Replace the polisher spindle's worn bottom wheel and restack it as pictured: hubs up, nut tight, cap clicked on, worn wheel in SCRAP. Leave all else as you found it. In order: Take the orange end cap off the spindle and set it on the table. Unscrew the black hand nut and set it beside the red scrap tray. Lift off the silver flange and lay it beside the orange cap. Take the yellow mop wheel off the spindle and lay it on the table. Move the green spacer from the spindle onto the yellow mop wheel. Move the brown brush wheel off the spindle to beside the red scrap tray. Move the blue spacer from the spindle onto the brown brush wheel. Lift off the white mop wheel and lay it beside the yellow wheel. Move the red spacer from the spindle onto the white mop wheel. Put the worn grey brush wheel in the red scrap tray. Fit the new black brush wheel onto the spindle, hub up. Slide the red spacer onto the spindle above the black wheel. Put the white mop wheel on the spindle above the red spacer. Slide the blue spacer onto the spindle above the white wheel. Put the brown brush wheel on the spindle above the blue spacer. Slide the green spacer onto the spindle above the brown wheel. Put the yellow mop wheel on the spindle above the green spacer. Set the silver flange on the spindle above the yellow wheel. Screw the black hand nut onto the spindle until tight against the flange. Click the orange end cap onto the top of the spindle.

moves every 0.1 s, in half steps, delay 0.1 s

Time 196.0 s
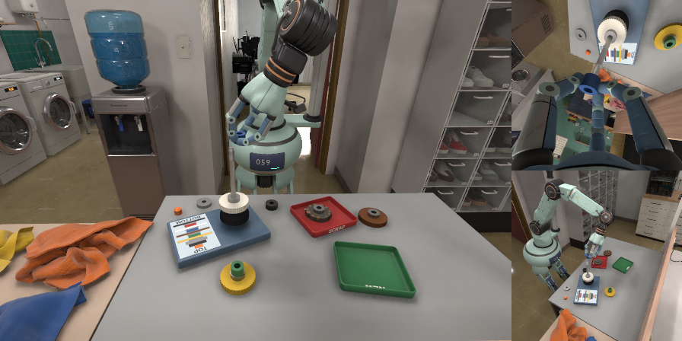C528 R490549389450585517478507403016t500470651i506506645m493507646e516468461

hold
R500500500
hold
R500502500
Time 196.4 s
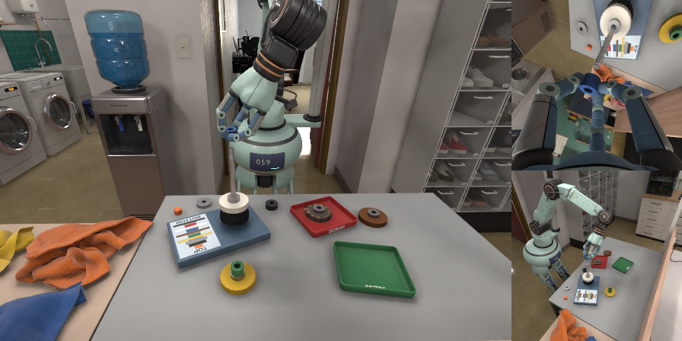C528 R486548389450585517478507403016t500470651i506506645m493507646e515468462

R500516502495500497500
R501528504493500495500
R501530504493500495500
R500526502
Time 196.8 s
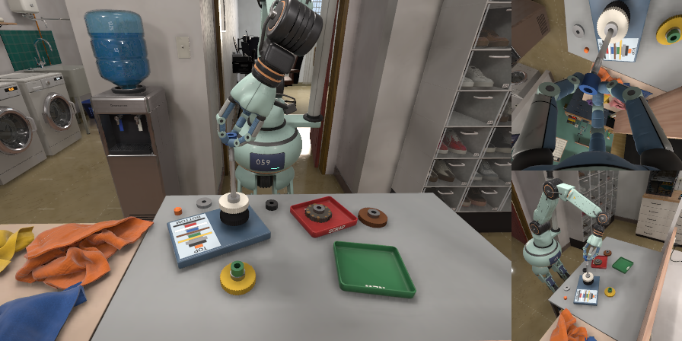C528 R486552390452586514479504402016t500470651i506506645m493507646e515467462

R500530502
R500534500
R500538500
R500536500
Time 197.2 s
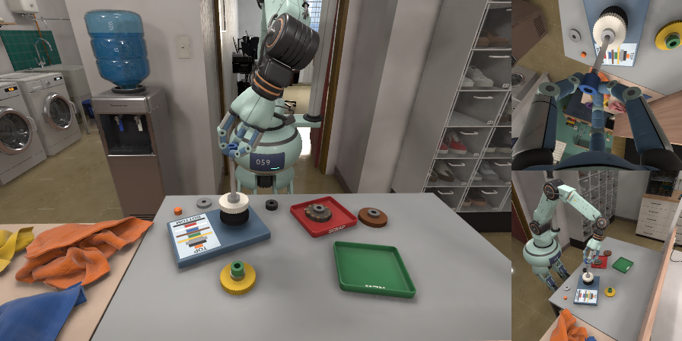C528 R487560390452587513479503402016t500470651i506506645m493507646e515469461

R500522500
hold
R500500500
hold
R500504500
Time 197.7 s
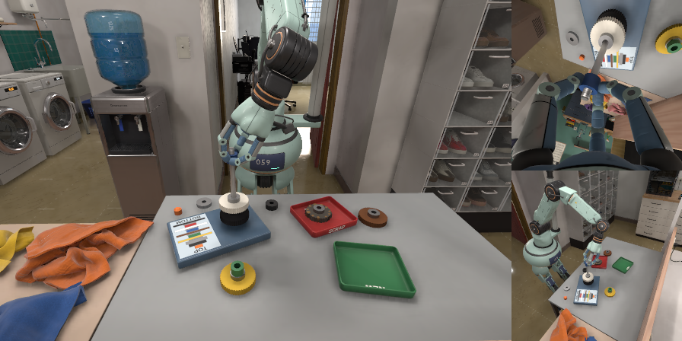C528 R487563390452587513479503402016t500470651i506506645m493507646e515469460

R500520500
R500542500500500502500
R500568500501500504500
R502584498501500504500
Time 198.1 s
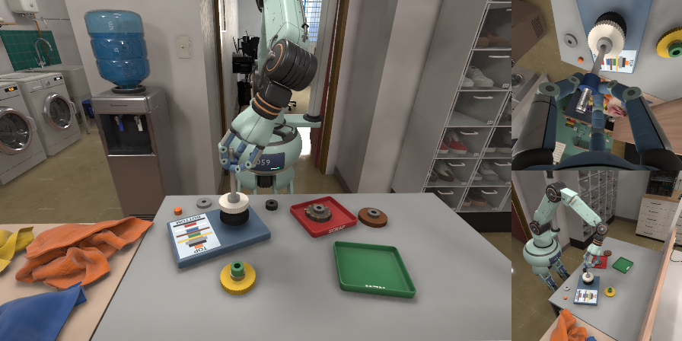C528 R486569390452586514479503402016t500470651i506506645m493507646e515471458

R502580498
R500564500
R500546500
R500528500
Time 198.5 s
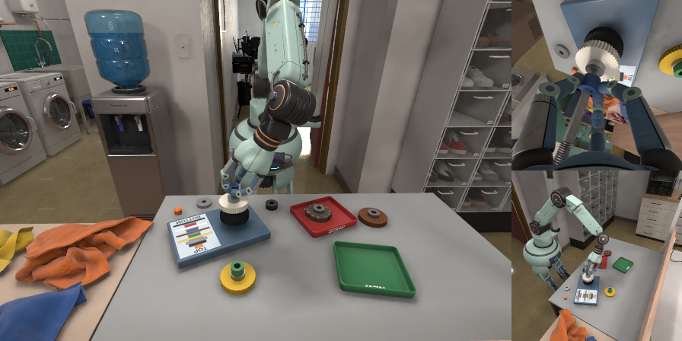C528 R486585390450586514479503402016t500470651i506506645m493507646e516478451

R500514500
hold
hold
Rt500496499i504502500m496502500
Rt500490501
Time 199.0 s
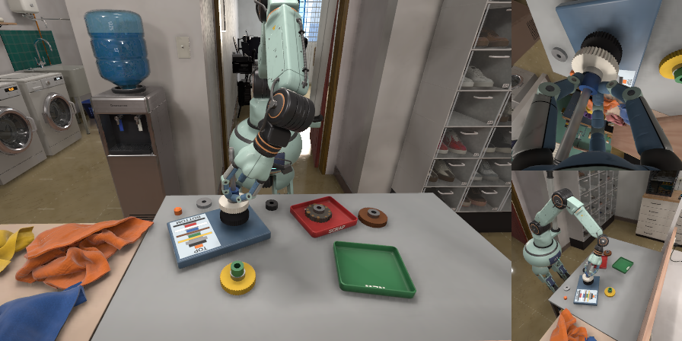C528 R486587390450586514479503402016t500470651i506506645m492507646e516479449

Rt500487501
Rt500487501i504502500m496502500
Rt500487500i504501500m497500500
Rt500487500i503500501m498499501
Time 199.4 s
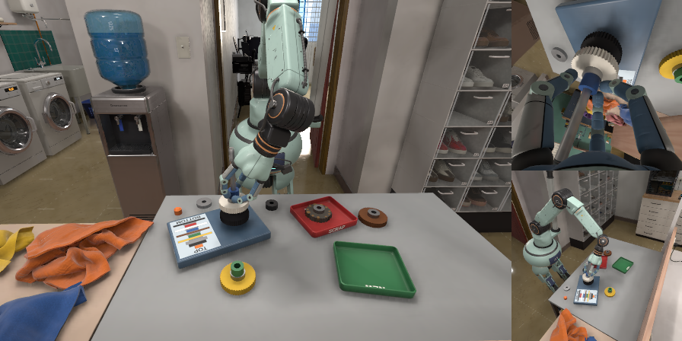C528 R486587390450586514479503402031t500457652i510508645m488509646e516479449

Rt500487499
Rt500487498
Rt500487498
Rt500487498
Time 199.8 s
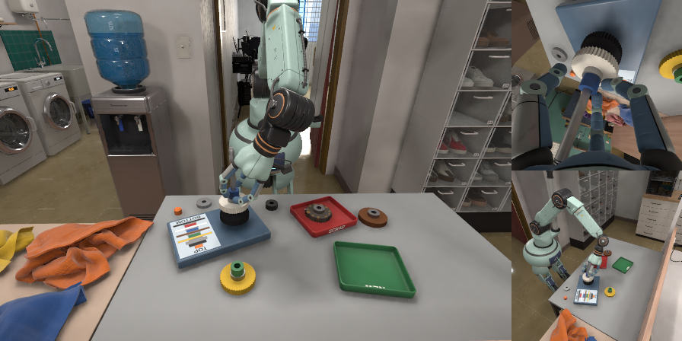C528 R486587390450586514479503402045t500440651i513508646m486508647e516479449

Rt500487497
Rt500488496
R504498499t500487496
R515486492
